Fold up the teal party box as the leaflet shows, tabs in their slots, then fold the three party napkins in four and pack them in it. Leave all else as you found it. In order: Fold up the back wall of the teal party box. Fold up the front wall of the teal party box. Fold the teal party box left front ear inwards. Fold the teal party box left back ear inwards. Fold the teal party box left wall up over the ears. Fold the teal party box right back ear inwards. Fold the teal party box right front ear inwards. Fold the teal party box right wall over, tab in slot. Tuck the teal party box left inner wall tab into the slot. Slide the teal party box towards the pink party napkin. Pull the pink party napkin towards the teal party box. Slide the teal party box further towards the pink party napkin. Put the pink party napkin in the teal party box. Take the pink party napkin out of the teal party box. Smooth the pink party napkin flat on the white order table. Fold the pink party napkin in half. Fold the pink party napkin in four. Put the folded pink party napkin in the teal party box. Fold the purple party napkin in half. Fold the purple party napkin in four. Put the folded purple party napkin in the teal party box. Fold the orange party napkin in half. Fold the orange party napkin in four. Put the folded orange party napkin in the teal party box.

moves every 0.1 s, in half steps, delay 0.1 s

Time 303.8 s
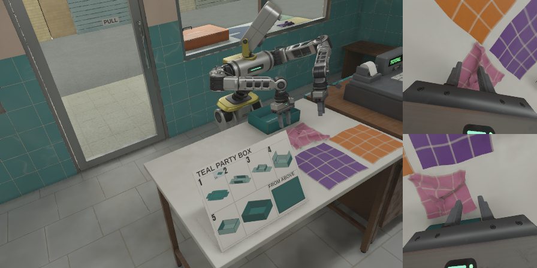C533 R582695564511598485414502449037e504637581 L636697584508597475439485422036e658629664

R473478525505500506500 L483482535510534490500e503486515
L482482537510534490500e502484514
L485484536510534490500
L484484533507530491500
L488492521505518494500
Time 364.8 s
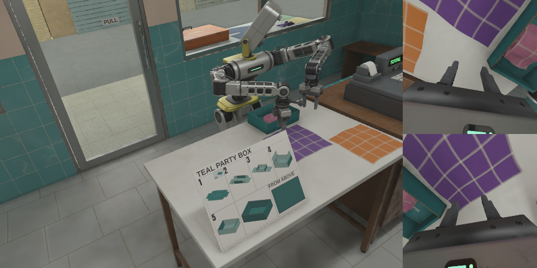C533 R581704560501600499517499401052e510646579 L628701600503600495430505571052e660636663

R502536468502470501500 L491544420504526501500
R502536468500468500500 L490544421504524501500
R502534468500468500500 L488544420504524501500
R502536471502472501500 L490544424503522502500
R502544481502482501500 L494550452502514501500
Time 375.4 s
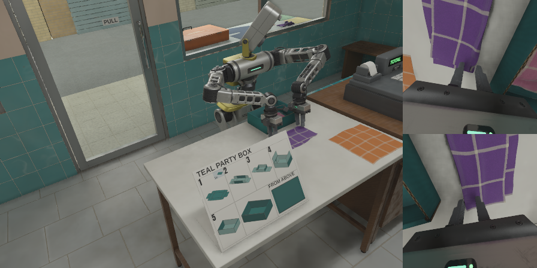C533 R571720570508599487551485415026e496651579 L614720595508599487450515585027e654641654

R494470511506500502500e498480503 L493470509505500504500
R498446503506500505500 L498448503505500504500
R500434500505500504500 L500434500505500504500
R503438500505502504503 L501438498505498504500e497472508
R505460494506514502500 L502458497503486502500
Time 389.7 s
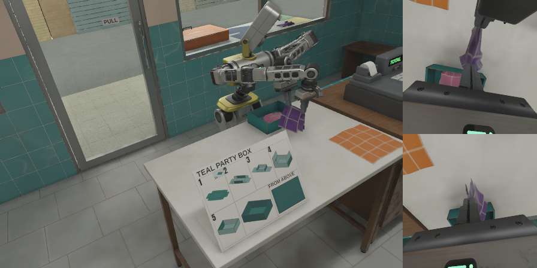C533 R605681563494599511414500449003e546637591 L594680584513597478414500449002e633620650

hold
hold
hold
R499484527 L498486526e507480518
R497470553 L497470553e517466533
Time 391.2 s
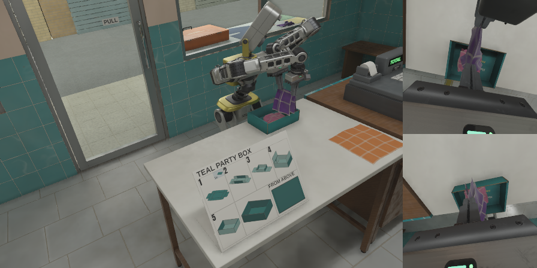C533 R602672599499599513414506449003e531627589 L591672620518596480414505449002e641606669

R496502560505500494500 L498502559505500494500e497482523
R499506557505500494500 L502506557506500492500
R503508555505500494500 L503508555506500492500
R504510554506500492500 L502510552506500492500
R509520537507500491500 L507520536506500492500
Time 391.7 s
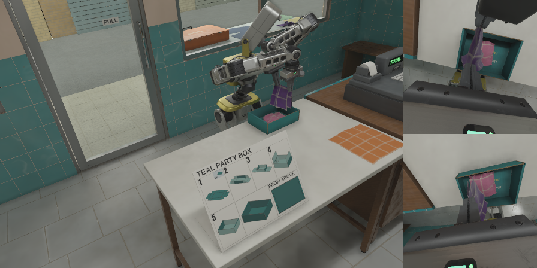C533 R602674615505598517415513449003e530627588 L591673635524596484415513450002e640602674

R514532518506500489500 L513532520507500491500
R517538508506500489500 L515538509507500491500
R515538507506500489500 L514538508506500489500
R509532505505500494500 L509532505503500492500
R502528501504500495500 L503528502504500495500
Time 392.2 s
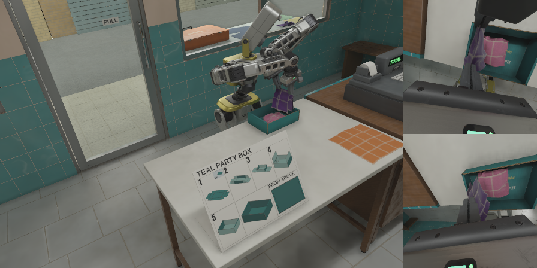C533 R606683618513597522416523450003e529632586 L594682639532594489416523451002e638603670

R500526500504500495500 L502526501502500497500
R498524499 L498526499502500497500
R494520495500500497500 L491518495e481500485
R486514492 L485512491
R481508488 L483508489
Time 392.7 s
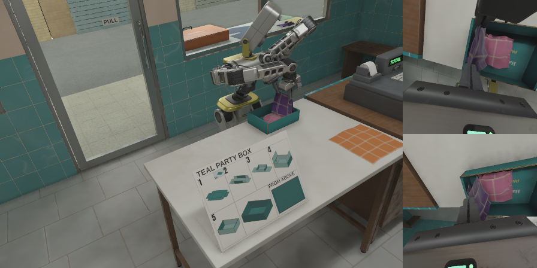C533 R604689618516596524417526451003e526636583 L592688638534593491417526451002e634604665

R481508488 L483510489
R480508487 L480508487
R477506487 L475506486
R475506486 L474504485
R475506486 L475506486
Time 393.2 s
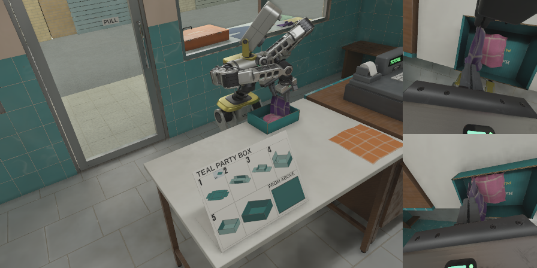C533 R598690614516596524417526451003e520637582 L587690634534593491417526451002e628606660

R475508483 L475508486
R474510485500500503500 L475510486499500502500
R475512486 L477512484
R478510486499500502500 L478512486499500502500
R487506490499500502500 L486506492499500502500
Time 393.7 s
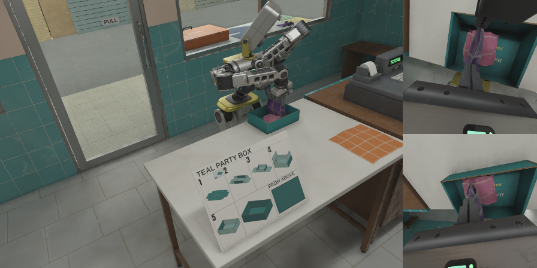C533 R592693610515596524417525451003e513639580 L580693630534594490416525451002e622608656

R495502496
L500500500
hold
hold
hold
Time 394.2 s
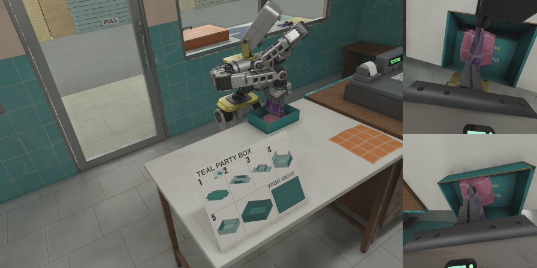C533 R591693610514596523417524451003e513639580 L580693630533594490416524451002e622608656

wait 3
R489510494 L489508494
R479518488499500502500e480498500 L479518488499500502500
R474522485e478504498 L474524485
R475522486499500502500 L475522486499500502500
R477528484498500503500 L477526487
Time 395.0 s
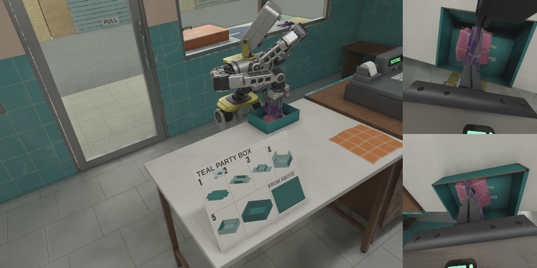C533 R587697607513596523416523451003e508640580 L575697628533594489416523451002e617610652

R478530486 L478530486498500503500
R479532488499500502500 L480532487
R480532487499500502500 L477532487e474514485
R480532487498500503500 L479532488498500503500e474514488
R479534488498500503500 L481534488496500505500e481516488
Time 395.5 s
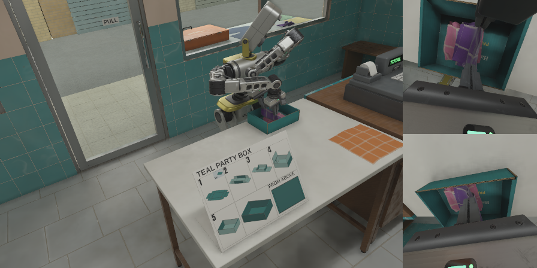C533 R581705604511597521416521450003e504644579 L569705624531594488416521450002e610615647

R481534488498500503500 L483534489498500506500
R483534489498500503500 L483534489e490528480
R486530492 L486530492499500502500e496532479
R489526494 L489526494e499530482
R491524495 L491524495e498528483
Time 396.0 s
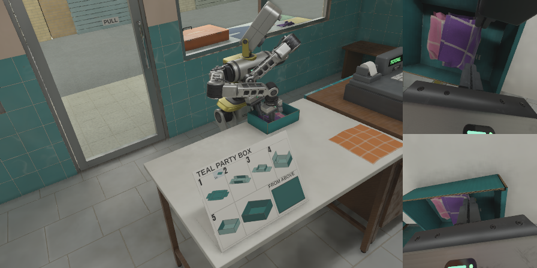C533 R576714601509598520415518450003e501648579 L565714621528595486415518450002e608622643

R494522495 L492522497e498526486
R497514498 L494514498
L498504499
hold
hold
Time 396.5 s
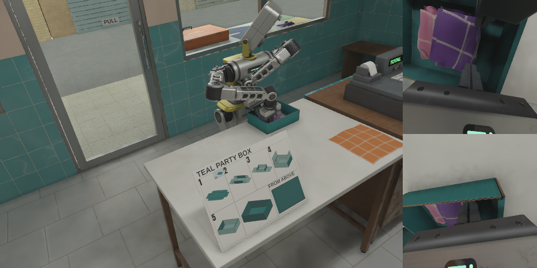C533 R575718600509598520415518450003e501649579 L564717621528595486415518450002e607626641

R500500500500500500510 L500500500500500500510
R500500500500500500509 L500500500500500500509e505506496
Le509512495
R498502499
R498502499500500500511 L498502499500500500511
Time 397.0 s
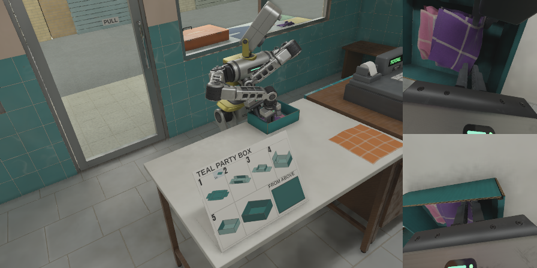C533 R575718600509598520415518450012e500649579 L564718621528595486415518450011e608627640

hold
Le509512495
hold
hold
hold
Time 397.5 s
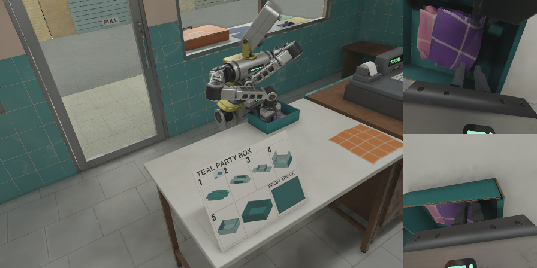C533 R575718600509598520415518450023e500649579 L563718621528595486415518450022e609629639

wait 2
L500500500500500500503
R497498498499500502500 L497498498499500502500
R495494496498500506500 L494496498498500503500e512510497
R491488495495500509500 L491488495497500508500e522512497
R489478494494500511500 L491478495494500511500e527504501
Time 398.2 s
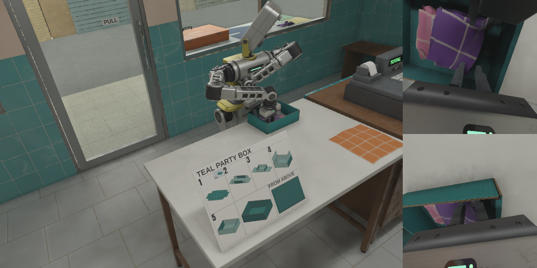C533 R574717600506598518415515450023e501648579 L562717620526595485415515450025e612630639

R492458497495500509500 L494458495494500511500
R498440499494500508503 L498442499494500508500
R509438502495500506500 L509438502495500506500
R518442506496500505500 L518442506496500505503
R522444507499500504500 L522444507499500504500
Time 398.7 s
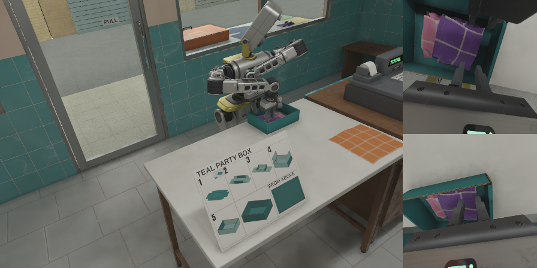C533 R574704599499599514414506449026e505640580 L563704620518596480414506449027e620625643

R524446508499500504508 L524446508499500504505
R530448513498500503500e539464512 L530448513498500503500
R538448519496500505505 L537448518498500503506
R543448520 L543448520498500503500
R539452518499500504500 L539452518
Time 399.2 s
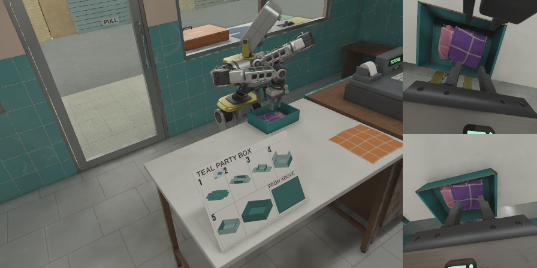C533 R582690603495599511414501449039e516631583 L571689623514597478414501449039e633619651

R524472511 L524472511499500502500
R509490505
L498500499
hold
hold
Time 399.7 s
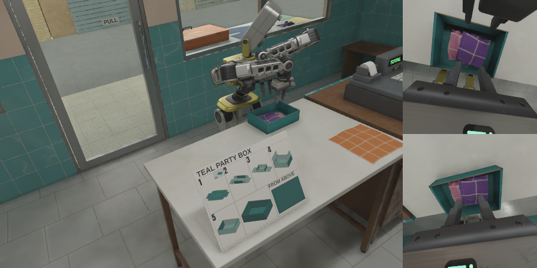C533 R587684605493599511414500449039e520629585 L575684625513597478414500449039e637618654

hold
R481502475498494499503 L536502495500500500504
R462504451497486498507 L570502491500500500508e560510534
R457504441496482495500 L584504489e568514543
R457504444496482495503 L584502489500500500504e563518543
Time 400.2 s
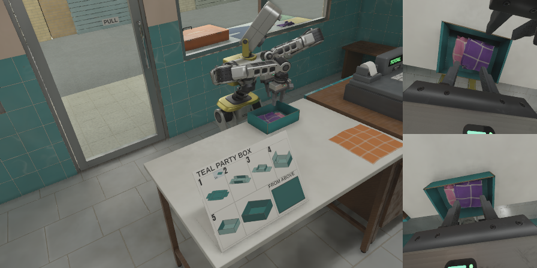C533 R581685597495599509419501442046e512631583 L587684624513597477414500449047e647620660

R457502444497482498500 L583502491
R458504443497484498504 L583502491501500498504
R457504441497484498500 L584504489
R459504445497482498500 L582504485500500500506
R472504461497480498500 L574510469498500499500
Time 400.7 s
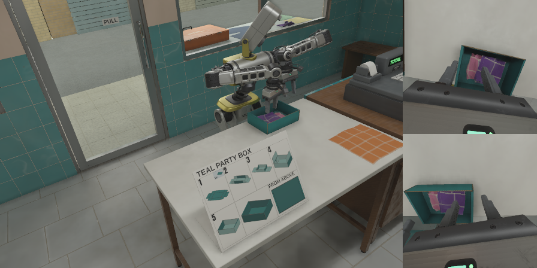C533 R569686581497600505429502429053e499636582 L610685620513597478414500450061e663626672

R488504476498478499500 L567516453497500498505
R493504482498478499500 L563520445e512520504
R495504484498478499500 L563520445497498498506e509518502
R497504485498476499500 L563518445e508518499
R497506485498476499500 L564520443497500498505e506520495
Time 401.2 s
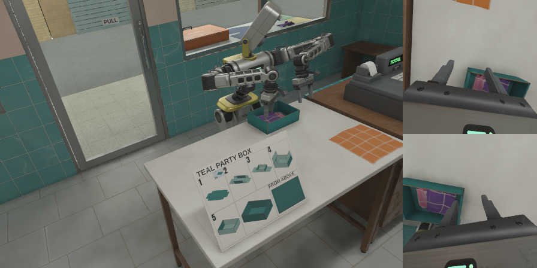C533 R567687576497600503446501416053e497638582 L627690606514596476414500449072e667633674

R495506484498478499500 L562520442494500498500
R495504484501478498500 L561522444495500496506
R495504484501478498500 L555528442495500496500
R495506484498476499500 L546540440494500498505
R495506484498476499500 L542546439492500497500
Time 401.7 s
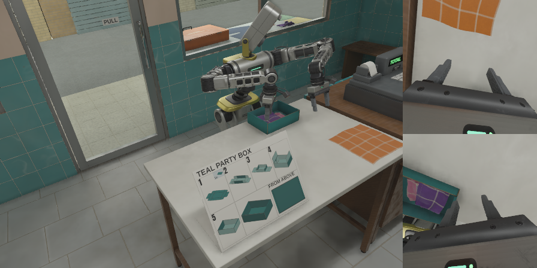C533 R565688572498600502466502406053e495640581 L643698590516595472414500449088e667640670

R495504484498478499500 L542546439494500495506e488526470
R495504484498478499500 L542544439494500495500e484526468
R495504484498478499500 L542544439492500497505e484532468
R495504484500478500500 L542544439492500497500e482532468
R495506484500476500500 L541546441492500497500e478534466
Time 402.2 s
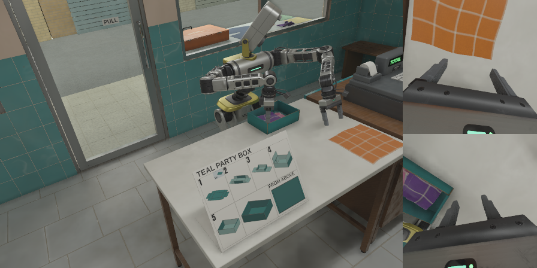C533 R564690567499600501486501401053e494641581 L655710574520592467414500449099e662648661

R495506484500476497500 L532552449492500497500
R495504484500478497500 L522556462
R495504484498478499500 L510542477
R495504486498478499500 L502526491498500499500
R498502493
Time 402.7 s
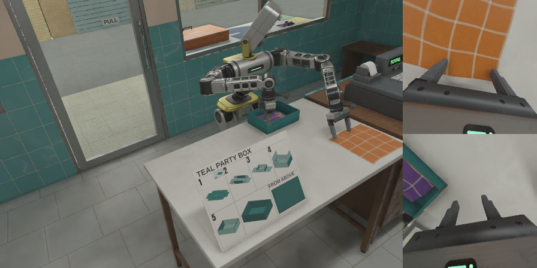C533 R563691563500600500508500400053e493643581 L660722566521591464414500449099e658656655

R500500497500496500500
L500500500
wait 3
L497502500
L485502506503500502500
L470502512506500505500
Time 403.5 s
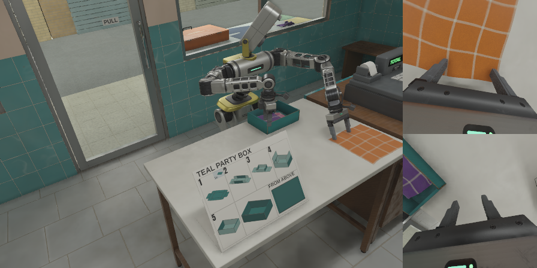C533 R562691562500600500510500400053e493643581 L659723566521591464414500449099e658657655

L461502515508500503500
L461502515509500505500
L462502516508500506500
L462502516508500506500e495490496
L462502516509500505500
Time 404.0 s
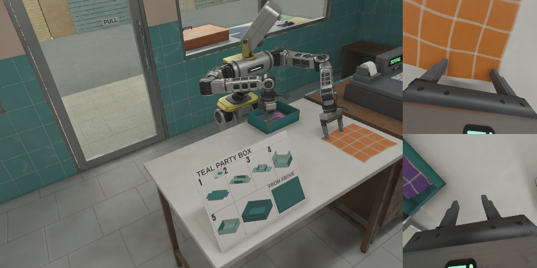C533 R562691562500600500510500400053e493643581 L649723570517594470414500449099e657655654

L462502513509502505500
L462502513511500506500
L463502515511500506500
L462502516508500506500
L461502515508500506500
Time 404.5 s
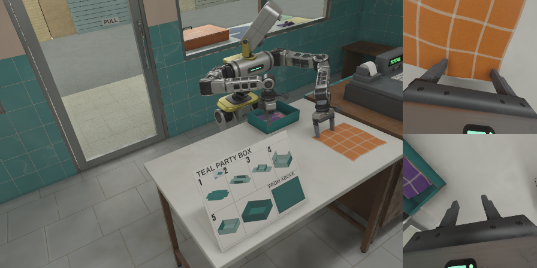C533 R562691562500600500510500400053e493643581 L639723574512597479414500449099e655654652

L462502516509500505500
L463502515508500503500
L463502515505500504500
L461502515505500504500
L461502515506500502500
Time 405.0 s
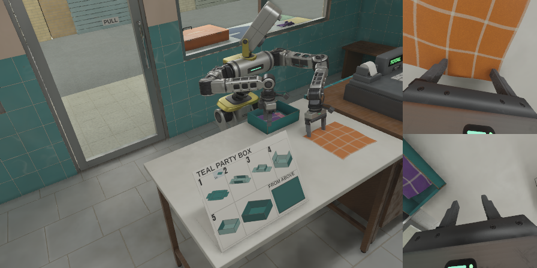C533 R562691562500600500510500400053e493643581 L629723578509598485414500449099e653654651

L461502515506500502500e489494491
L463502515505500504500e491492493
L463502515506500505500
L463502515506500505500
L463502515505500504500
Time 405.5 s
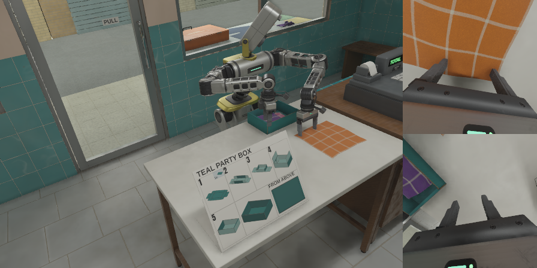C533 R562691562500600500510500400053e493643581 L619724582506599490414500449099e651653649

L462502516506500502500
L462502516506500502500
L462502513503500502500
L463502515503500502500
L462500516
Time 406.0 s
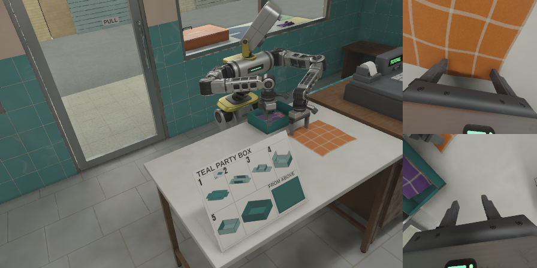C533 R562691562500600500510500400053e493643581 L608724586503600494414500449099e648654646

L462500516503500502500
L463502515
L465502513503500502500
L478500508
L493498502500502500500
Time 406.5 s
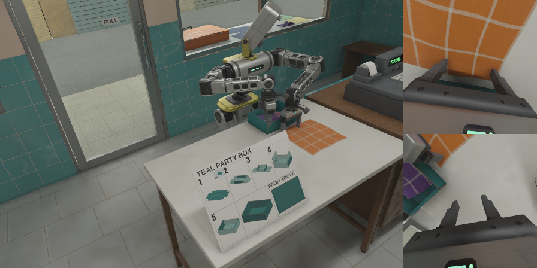C533 R562691562500600500510500400053e493643581 L599724591502600497414500449099e645654645

L503480500500506500500e500480503
Re499492502 L508462499500512500492e504474505
L519458502500522500494
L531468509501530498492
L539474512501532498494
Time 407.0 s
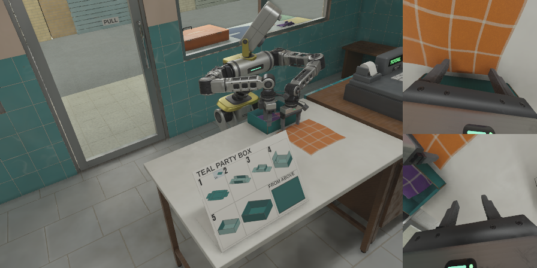C533 R562691562500600500510500400053e493642581 L601717591502600497408500460093e648649647

L537472511500532500500
L537472511501532498495
L536474513501534498500
L536474513501534498494
L539472512501532498500
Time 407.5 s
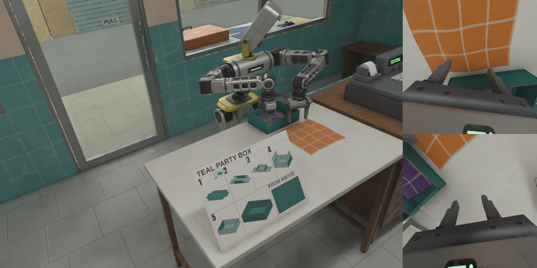C533 R562691562500600500510500400053e493642581 L612709594502600497400501491076e655647653

L537472511501532498494
L537474511500532500500e520484526
L537474511500532500494
R500500500 L537474514501534498500
L536472513501534498494
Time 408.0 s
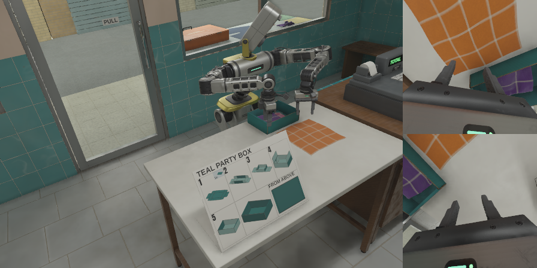C533 R562691562500600500510500400053e493642581 L622702597501600497402502521064e661644660

L537472511501532498500
L537474511501532498494
L534476511501530498500
L522484507500518500500
L509494502500506500500
